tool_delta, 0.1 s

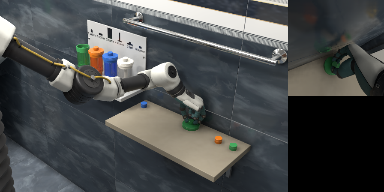R 187 730 1220, 1 100 8, 100 0 -8, 14, tips 15 33 124, 23 62 125, 6 62 125, -9 40 59, -21 40 54. Base. Camera 760, 1 46 89, 100 -2 0

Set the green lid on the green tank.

R502489488500500499486t501512496i499494498m500493498r500501498l500501499 B500500500
